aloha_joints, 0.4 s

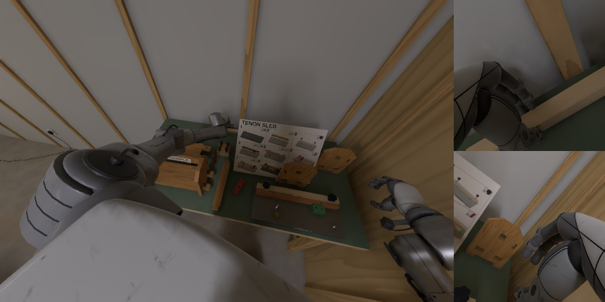R joints 8 50 -28 131 8 -59 46, 576 -274 1074, 37 5 -93, 91 20 37, 41, tips 14 22 134, 26 79 135, 7 79 135, -11 43 71. L joints 38 39 -53 47 24 -27 66, 779 470 839, 15 -5 -99, -92 -38 -12, 22, tips 16 -32 134, 25 -71 135, 6 -71 135, -11 -71 131. Torso joints 889. Base. Head 33 51. Camera 119 42 1582, 52 34 -78, 55 -84 0
[0.668, 0.681, -0.928, 0.816, 0.415, -0.469, 1.150, 0.22, 0.016, -0.032, 0.134, 0.025, -0.071, 0.135, 0.006, -0.071, 0.135, -0.011, -0.071, 0.131, 0.135, 0.876, -0.491, 2.285, 0.144, -1.024, 0.796, 0.39, 0.014, 0.022, 0.134, 0.026, 0.079, 0.135, 0.007, 0.079, 0.135, -0.011, 0.043, 0.071, 0.889, 0.000, 0.000, 0.000, 0.577, 0.895]

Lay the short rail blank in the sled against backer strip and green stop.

[0.648, 0.715, -0.923, 0.839, 0.438, -0.454, 1.132, 0.08, 0.020, -0.071, 0.116, 0.022, -0.048, 0.126, 0.006, -0.059, 0.130, -0.011, -0.064, 0.130, 0.135, 0.876, -0.491, 2.286, 0.144, -1.024, 0.796, 0.40, 0.014, 0.022, 0.134, 0.026, 0.079, 0.135, 0.007, 0.079, 0.135, -0.011, 0.043, 0.071, 0.890, 0.000, 0.000, 0.000, 0.576, 0.895]
